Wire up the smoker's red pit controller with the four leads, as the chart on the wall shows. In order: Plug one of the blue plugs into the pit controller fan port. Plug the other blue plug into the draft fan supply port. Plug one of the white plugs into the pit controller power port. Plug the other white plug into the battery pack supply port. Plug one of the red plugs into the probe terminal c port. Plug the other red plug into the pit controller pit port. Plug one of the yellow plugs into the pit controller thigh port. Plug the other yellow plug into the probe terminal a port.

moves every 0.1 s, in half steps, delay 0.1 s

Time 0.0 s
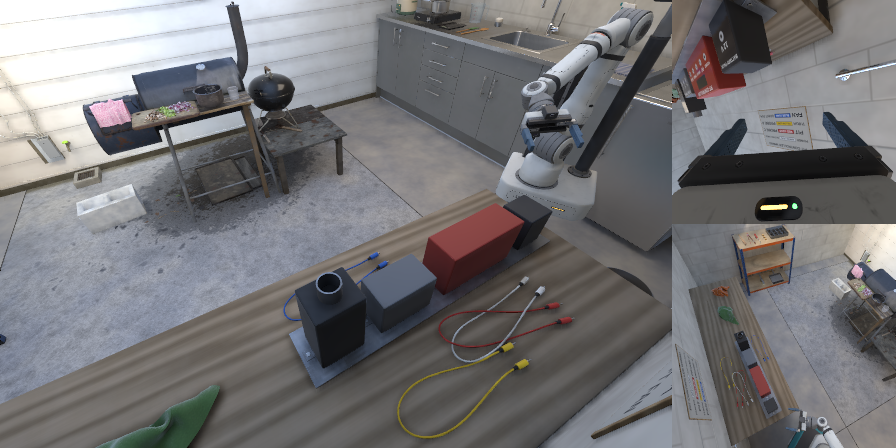C544 R643619439489522403598488486110e726570535

hold
R500494500
R500482500e500482500
R500464500e500464500
R500450500e501454501
R500446500e504456502
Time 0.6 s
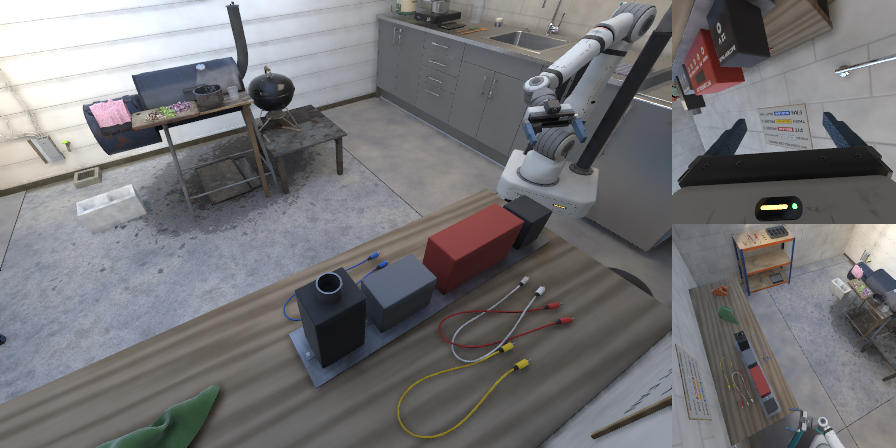C544 R643611439489522403598488486110e726564536

R500448500e503456500
R500454500e500456500
R500462500e499456499
R500472500e494456497
hold
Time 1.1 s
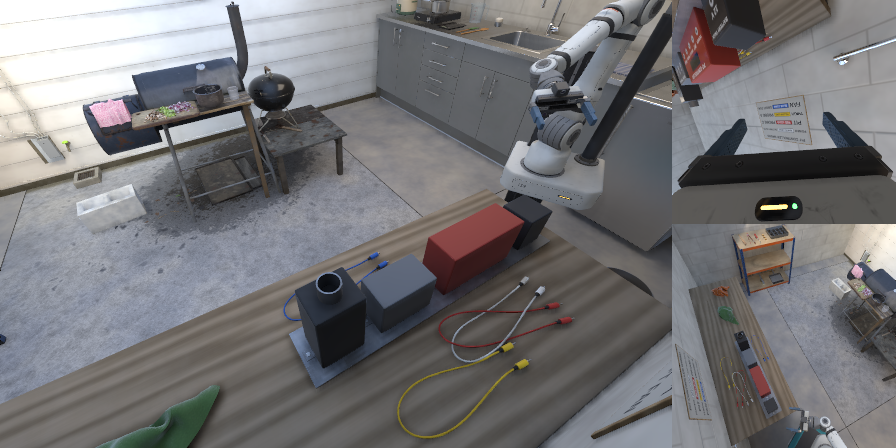C544 R643601439489522403598488486110e726553536

hold
hold
hold
hold
B500500498
B500500490
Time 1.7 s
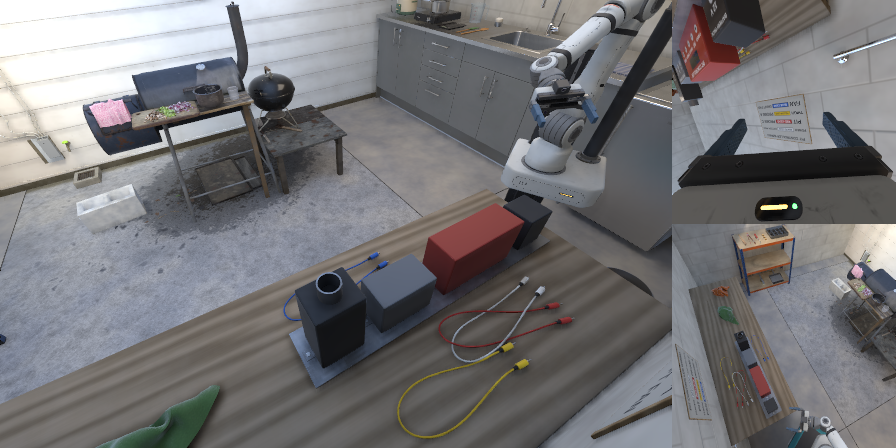C544 R643601439489522403598488486110e726552535

B500500476
R499500501 B499500457
B498500439
R499500501 B499500423
R497500500 B499500409
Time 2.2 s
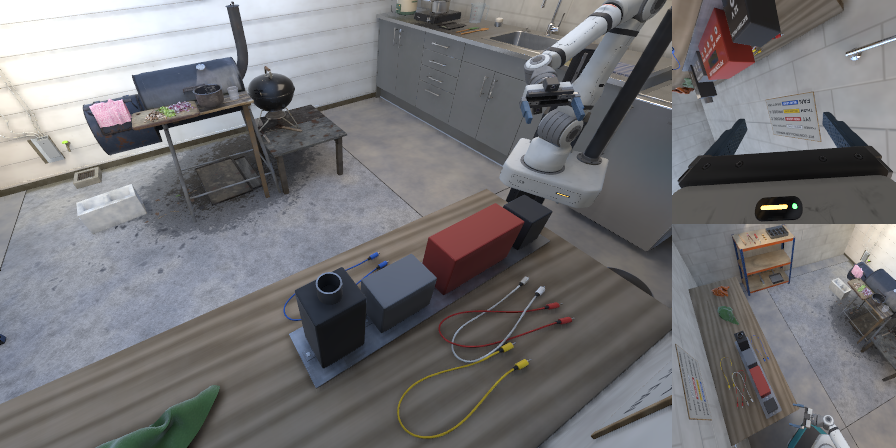C544 R634601448479521405596488476110e726552534

R496500501 B498502399
B498501394
R501498501500502500500 B500499394
B499501398
B497503409
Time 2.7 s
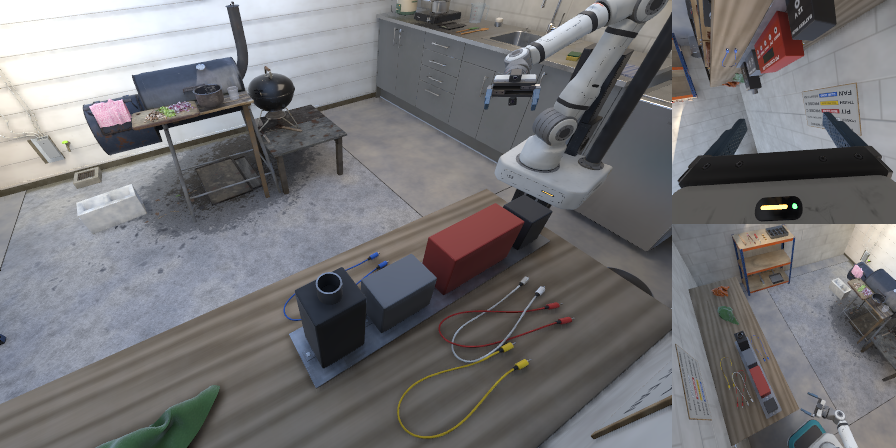C544 R613601473453522415586488450110e725552531

B499499424
B499500439
B499502459
R509498495 B500501475
R497502500500498500500 B501501484
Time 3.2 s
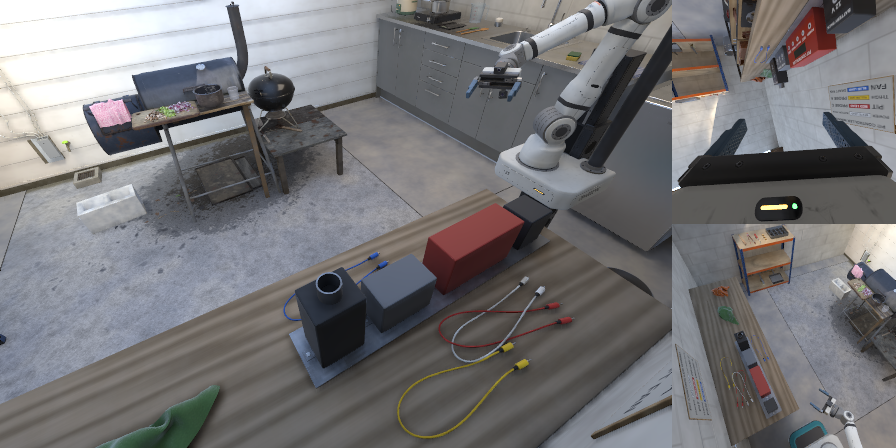C544 R606601486443522421579488440110e725552530

B501501488
R503498497 B501501488
B500501488
B500501487
B500501486
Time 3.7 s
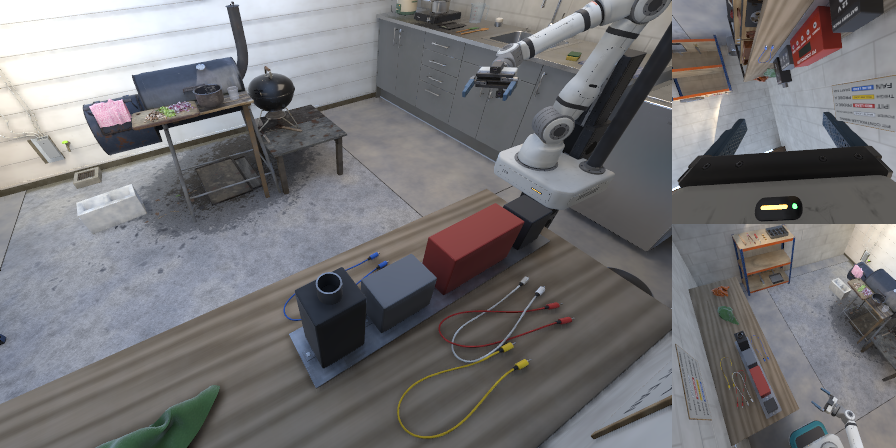C544 R604601489442521422578488439110e724552530

B500501484
B500501482
B500501480
B500501478
B500501476
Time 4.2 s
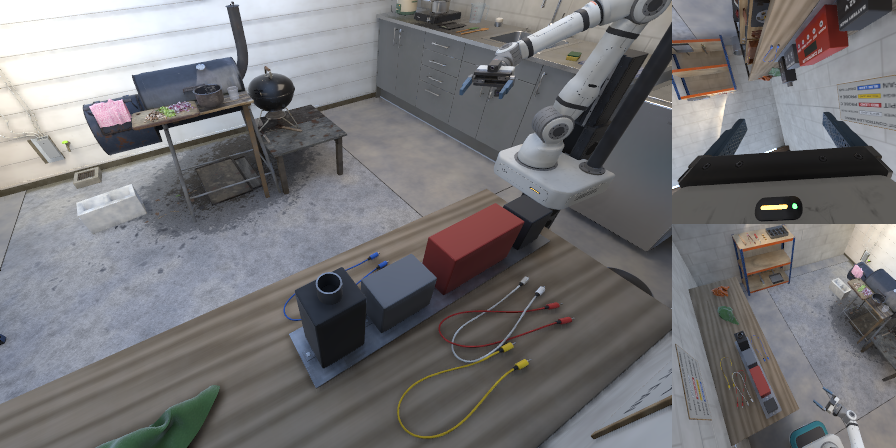C544 R603601493439521424576488436110e724552529

R499500501 B500501475
B499501474
B499501473
B499501472
B500501472
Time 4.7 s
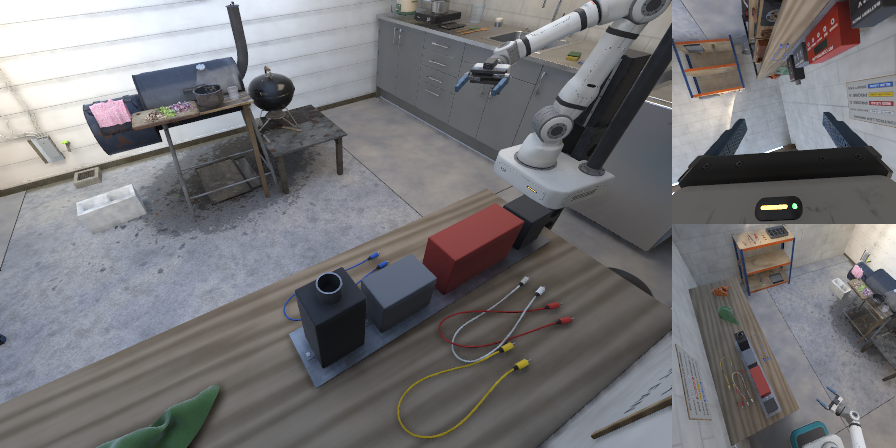C544 R600601500434521428572488431110e724552529

B500502471
B500502470
B500502471
B500502472
B500502472
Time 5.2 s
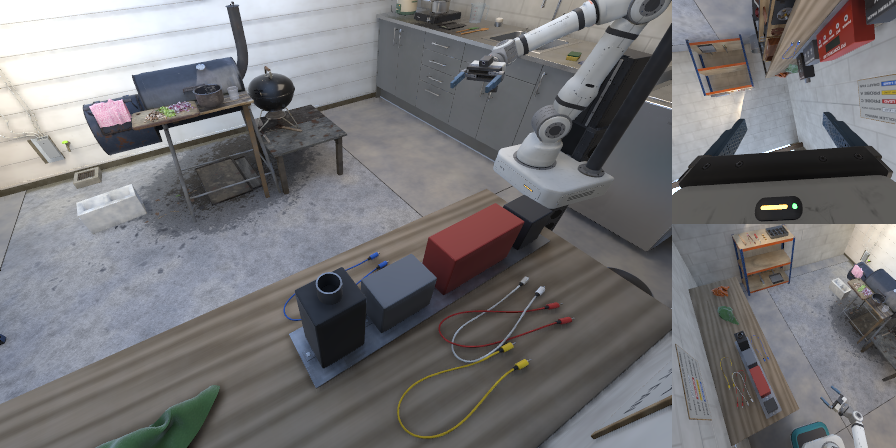C544 R598601508430522432567488427110e723552528

B500502471
B500502471
B500502473
B500502474
B500502474
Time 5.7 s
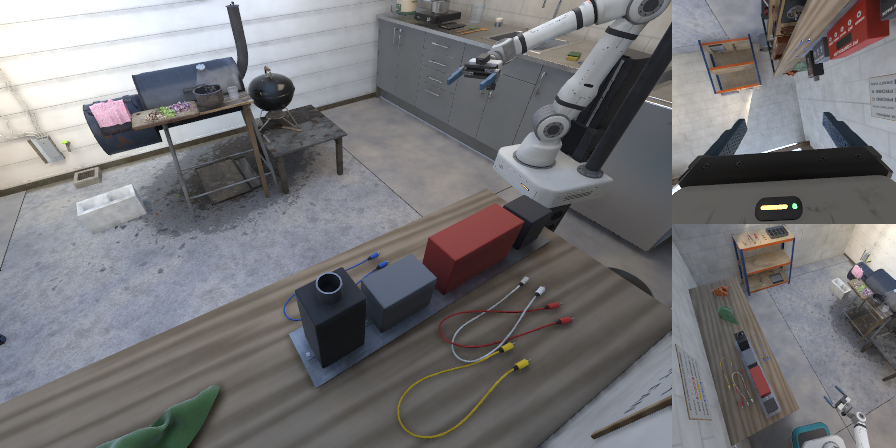C544 R596601515426522437562488423110e723552528

B499502476
B499502478
B499502481
B499502483
R501500499 B500502484
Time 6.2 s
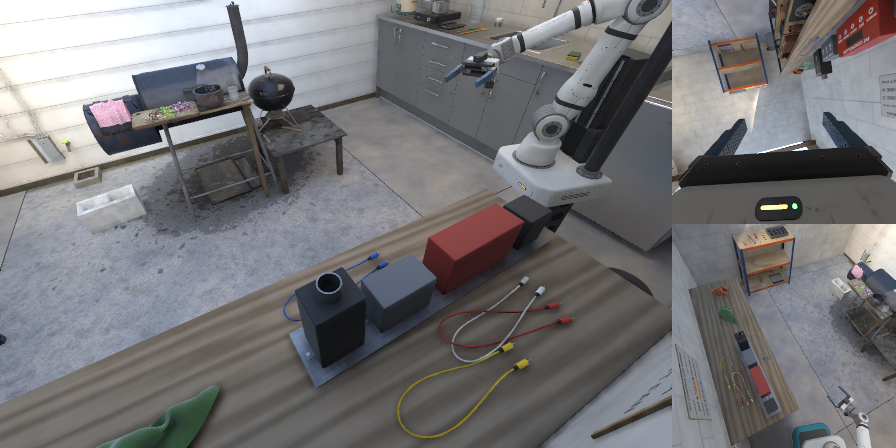C544 R596601521423521440559488420110e722552528

B500503486
B500503489
B499503491
hold
hold
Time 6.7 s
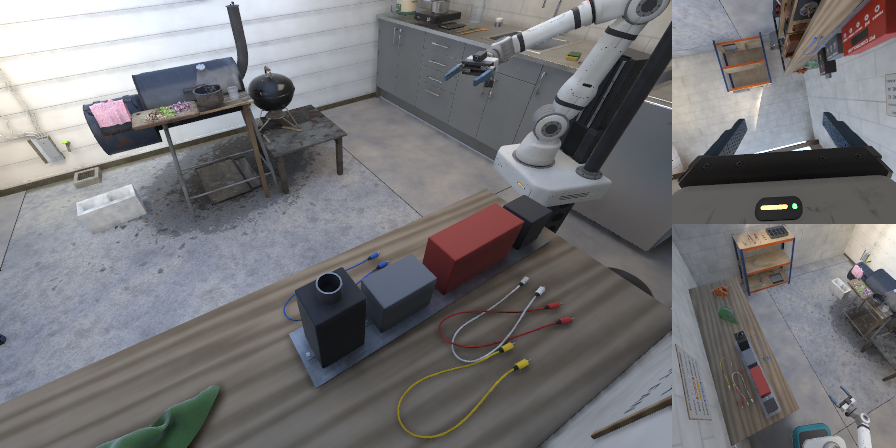C544 R596601523422521442557488419110e722552527

hold
B500500500
hold
hold
hold
hold
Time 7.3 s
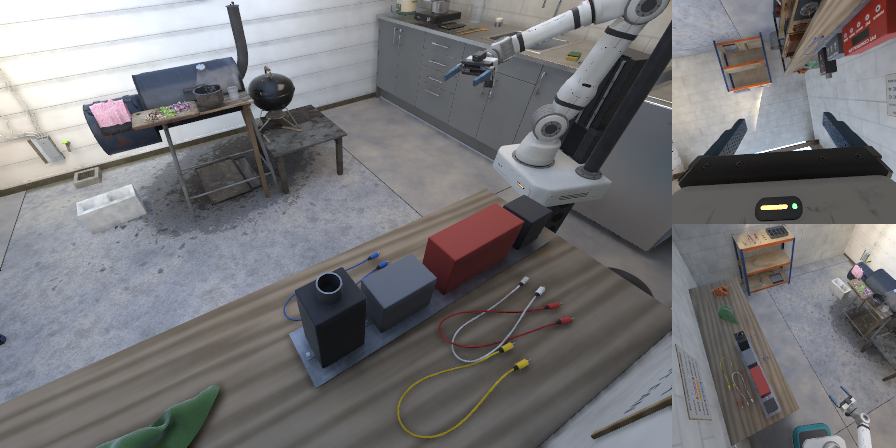C544 R595601523422522442557488419110e722552527

hold
hold
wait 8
B503500500
B512500500
B524500500
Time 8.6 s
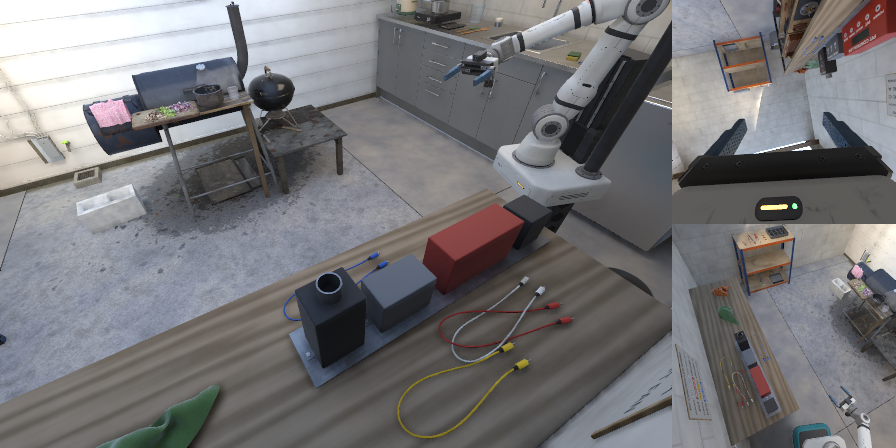C544 R593601522422521442557488419110e720552527

B532500500
B533500499
B526500499
hold
B505500492
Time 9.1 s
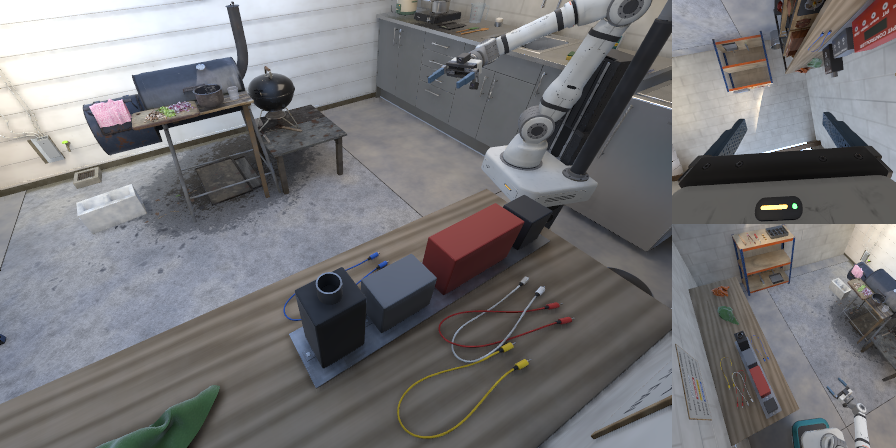C544 R581601520422522441557488419110e708552525

B504500479
B505500462
R496502501 B506500445
B507500428
R500500503 B508499412
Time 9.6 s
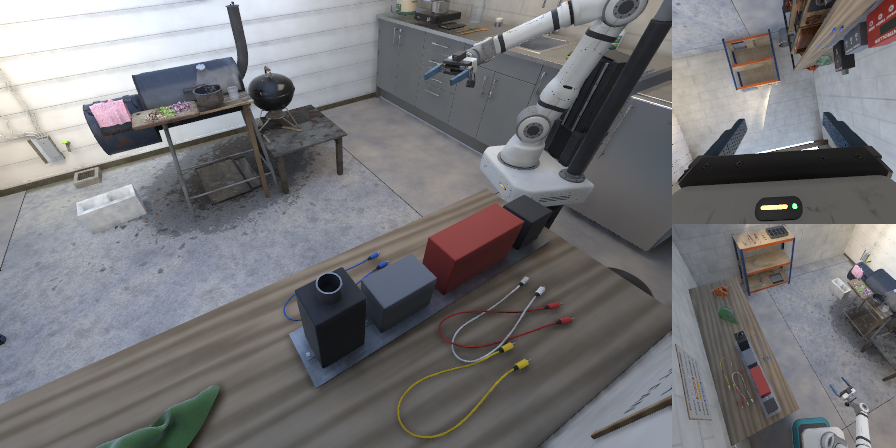C544 R577601534416521451548488413110e704552524

B509500401
R501500501 B509501395
B510500392
B510500393
B508501398
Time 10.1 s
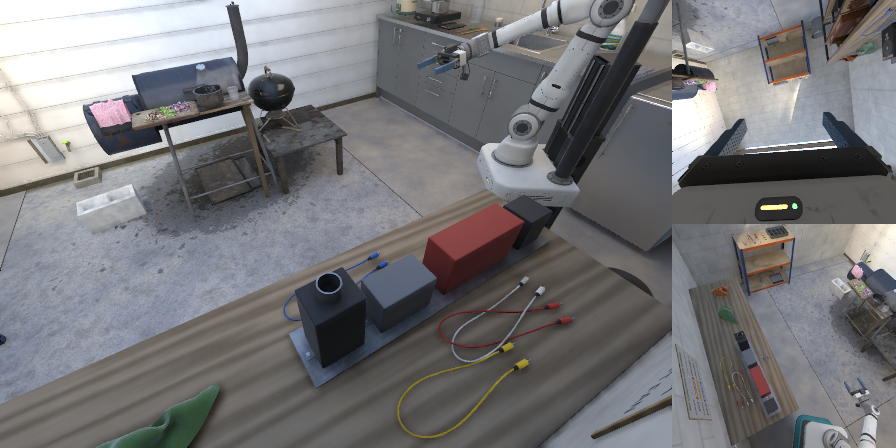C544 R575601562407522471527488404110e696552523

R503498497 B508500407
B507500420
R499500501 B505501436
R502498493 B504500455
B503500472
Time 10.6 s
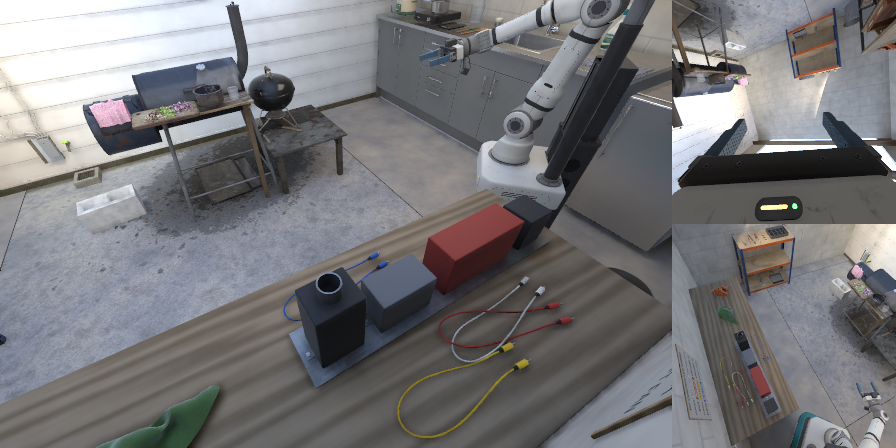C544 R579601583403522488509488401110e691552523

B503500484
R500498497 B506500491
R496500498 B509500496
B512500499
B514500503
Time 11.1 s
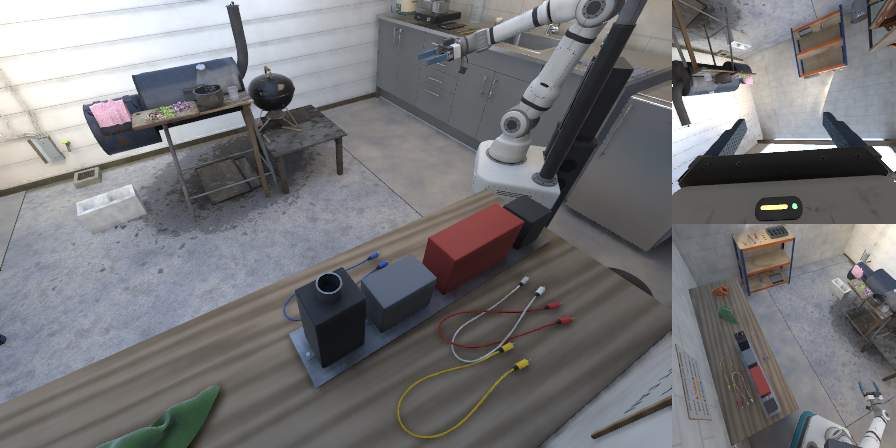C544 R575601585403521489508488401110e688552525

B517500507
B520501512
B523500515
B525500516
B528500518
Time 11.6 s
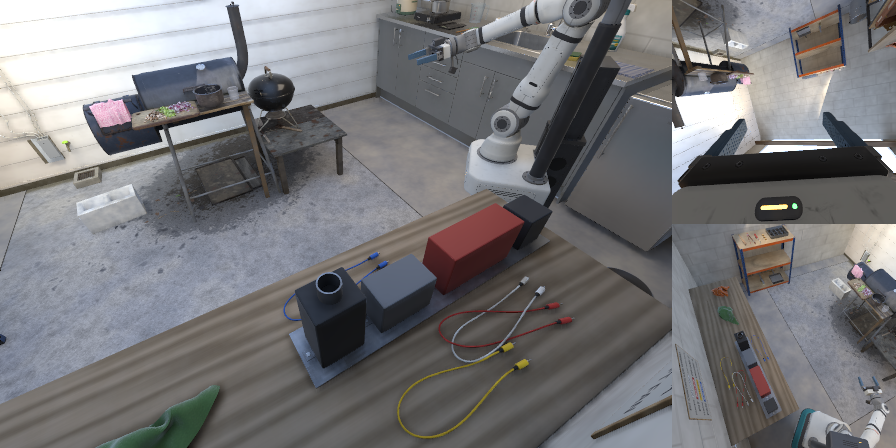C544 R563601584403521486512488401110e678552528

B530500520
B533500521
B536500522
B538500523
B539500525
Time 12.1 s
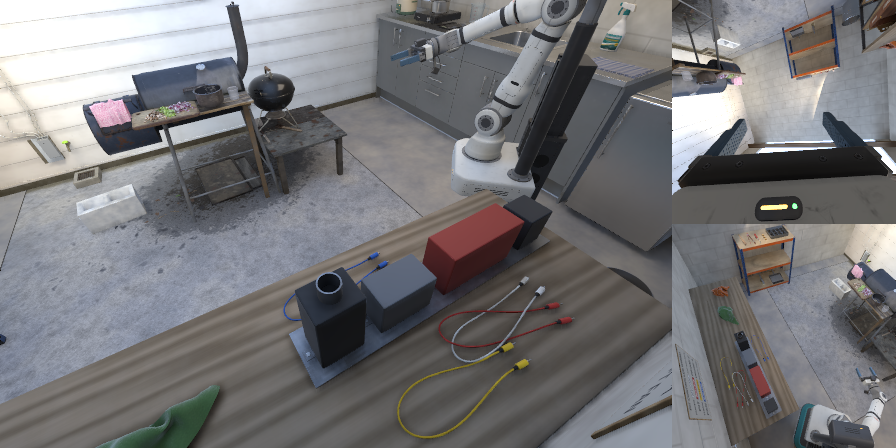C544 R545601583404522481517488402110e662552533

B542500527
B545501529
B547501530
B548501533
B550501535
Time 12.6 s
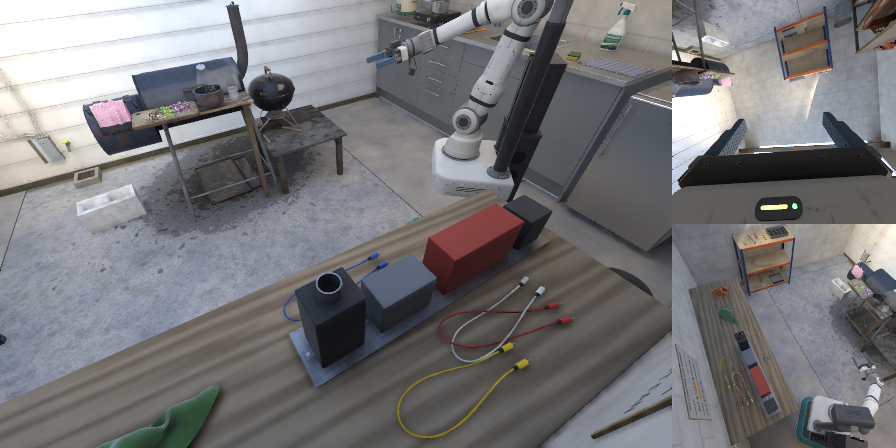C544 R521601579406521473525488404110e641552538

B552502536
B554502538
B555502540
R500500497 B557503541
B558503541
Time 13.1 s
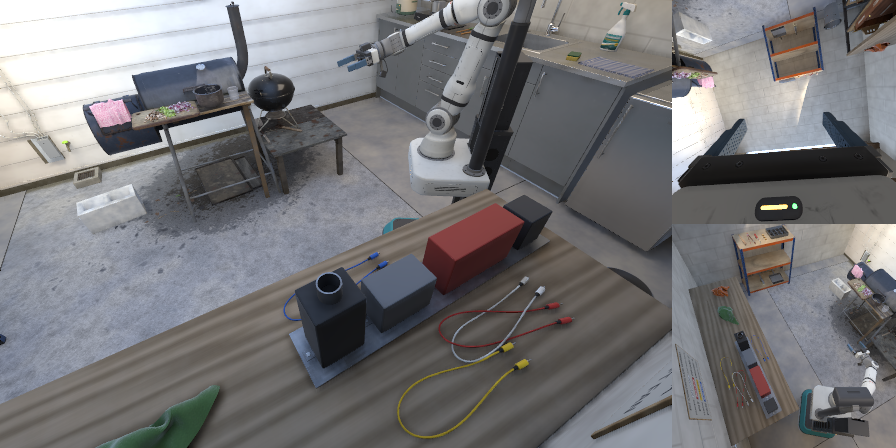C544 R491601571409522464534488407110e614552543

B560503542
B561504542
B562504543
B563504542
B563505541
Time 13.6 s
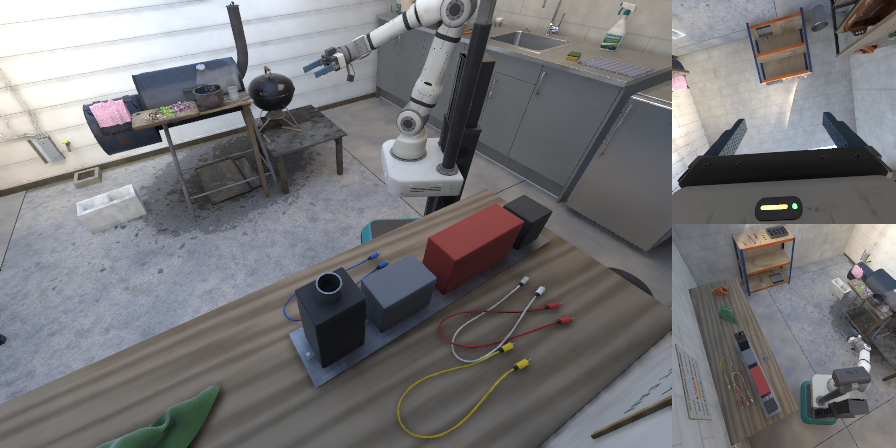C544 R458601557414522453545488412110e585552544

B564505541
B565505540
R501500501 B566505539
B566505538
B565505537
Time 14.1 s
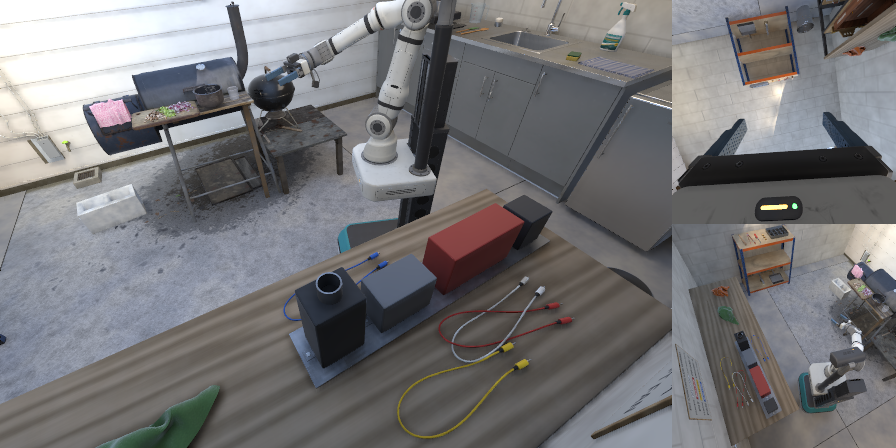C544 R423601535422521441558488419110e553552542

B566505535
B565504532
B565504532
B564504532
B564504532
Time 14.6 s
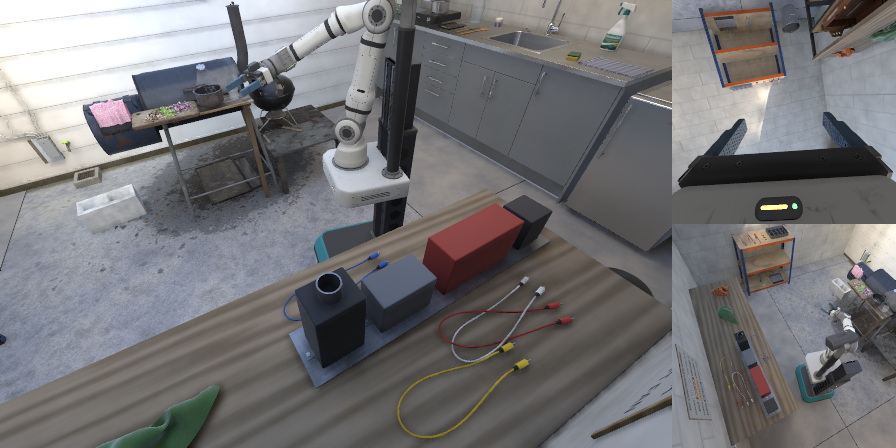C544 R396601515429522433567488426110e521552535

B563504533
B562504532
B561504533
B561504533
B560504532
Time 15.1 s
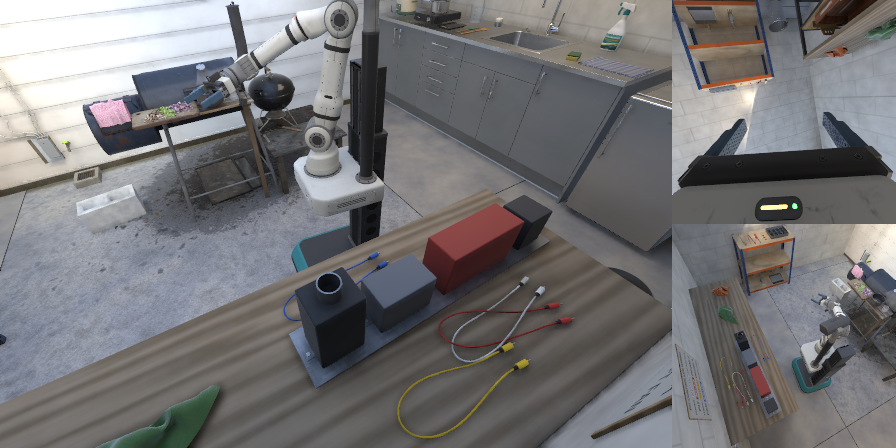C544 R369601491438521425575488435110e491552525

B559504532
B558504532
B557504530
B555504529
B552504528
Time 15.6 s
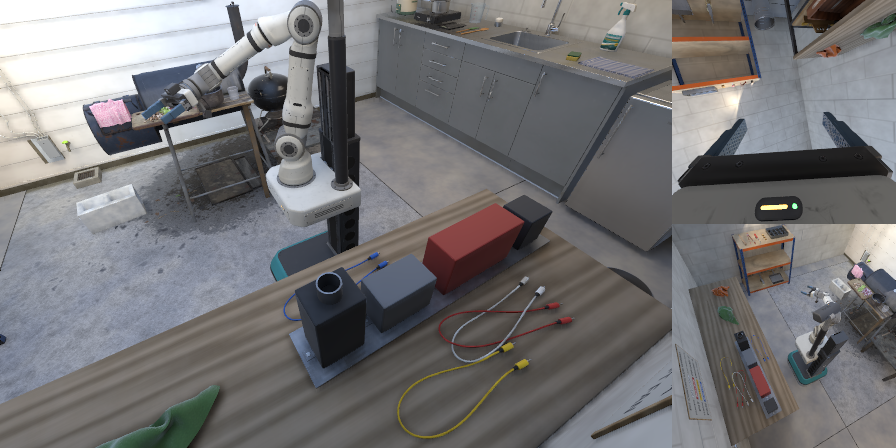C544 R346601463447522418582488444110e465552513

B551504527
B550504524
B548503523
B546503522
B544504522
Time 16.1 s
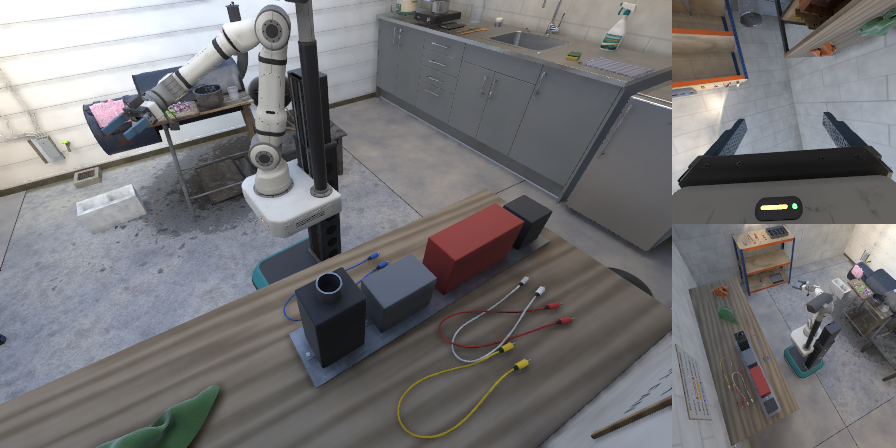C544 R331601440455521413587488452110e444552501

B542504522
B540504521
B538504518
R499500501 B536504516
R499500501 B533503514
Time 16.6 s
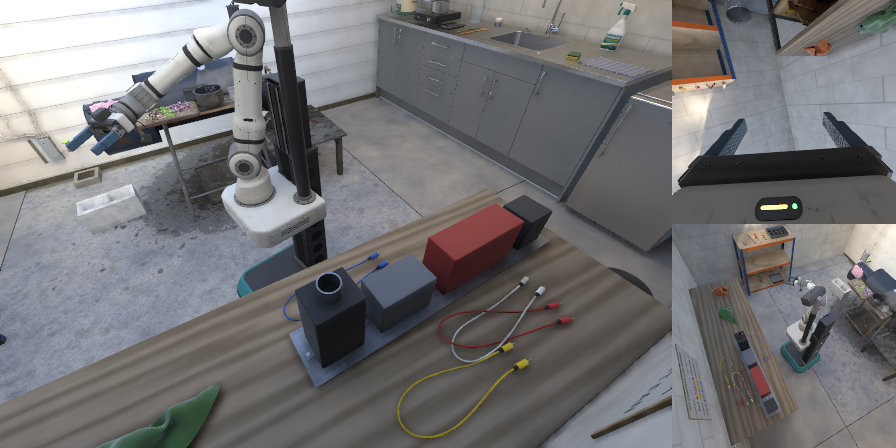C544 R320601420462522410590488459110e428552489

B530503513
B527503511
B525503510
B522503510
B520503508
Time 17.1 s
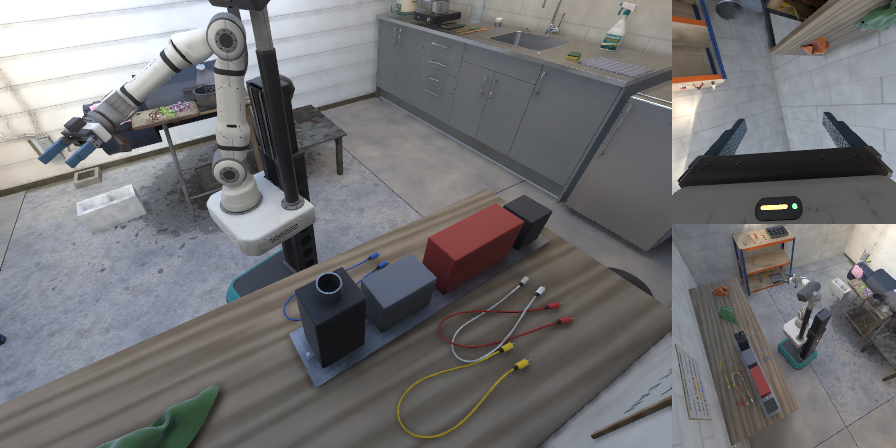C544 R314601407466522409592488463110e418552481

B517503508
B515503507
B512503507
B509503506
B506504505
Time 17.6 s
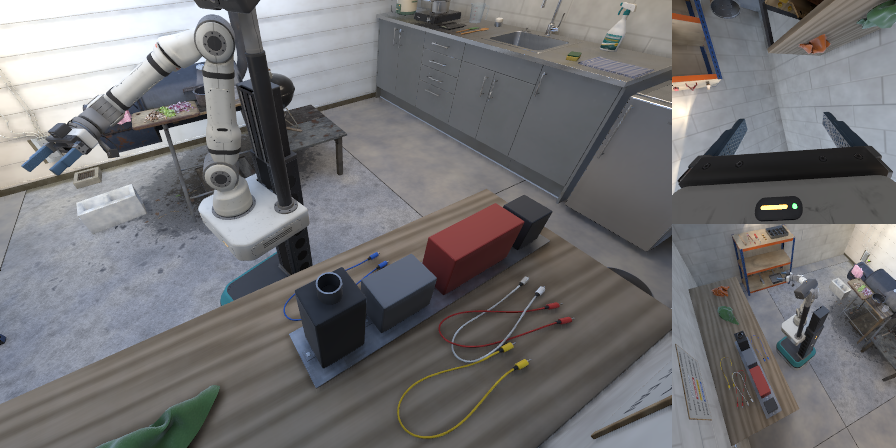C544 R310601402467522408593488464110e413552476

hold
B502504507
B502504513
B502504521
B503504530
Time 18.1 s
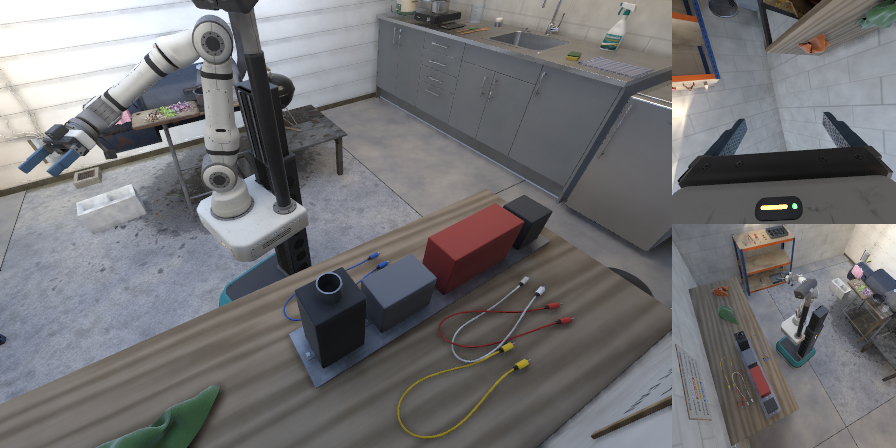C544 R311601400469522407593488466110e413552476

R503500500 B504504540
B505504550
R500500497 B506503559
B507503569
R500500497 B508503576
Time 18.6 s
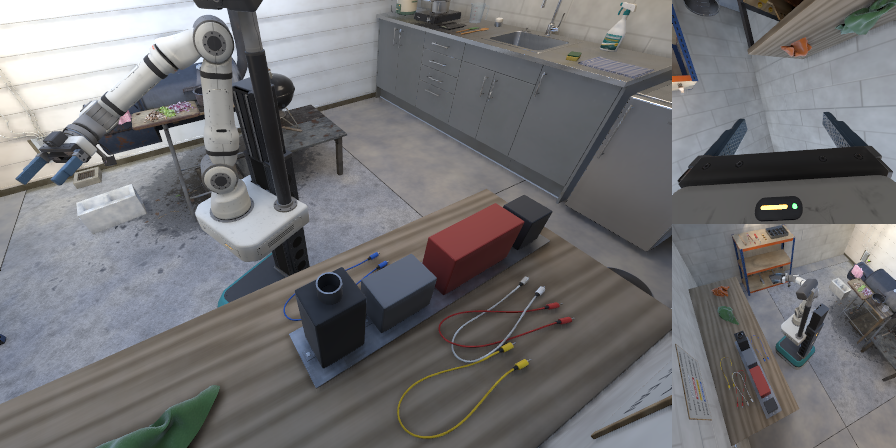C544 R321601387481521404597488478110e412552476

B508502586
B509503595
R502502496 B509503602
R502502496 B508501606
B509503613
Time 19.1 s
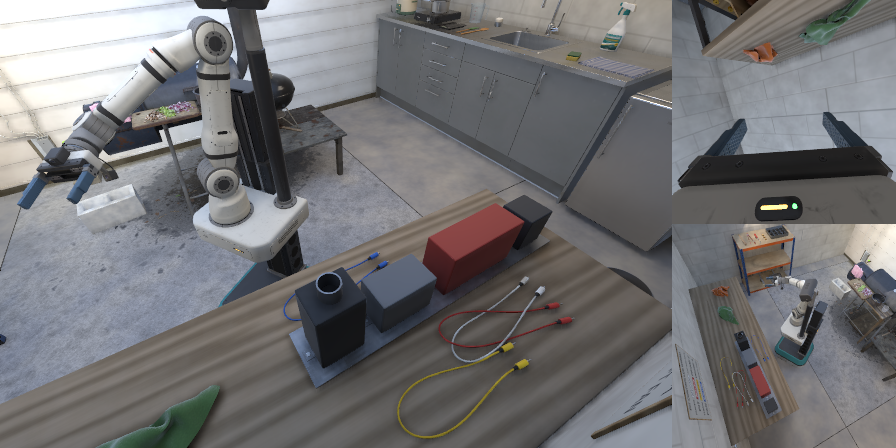C544 R344601368505521402599488503110e410552477

R503498500500498500500 B512505613
R505504487 B510500607
B509499611
B513504610
B509498603
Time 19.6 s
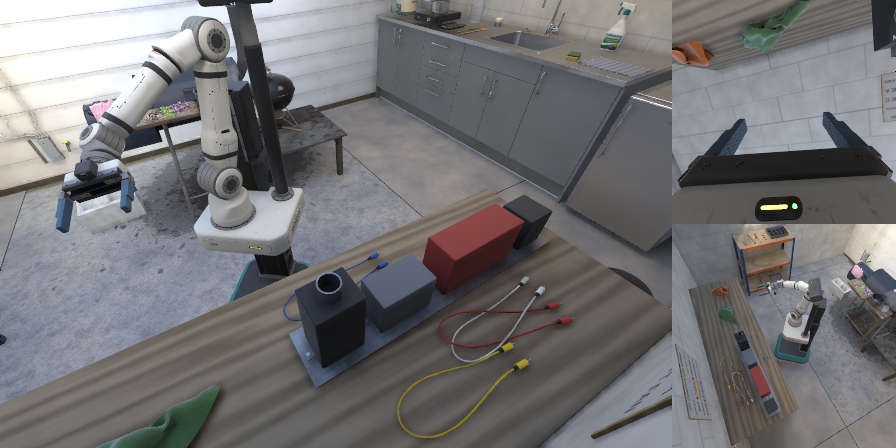C544 R384601349537522410593488536110e409552474

B506496604
B508501602
B505499603
B504497600
B509503594
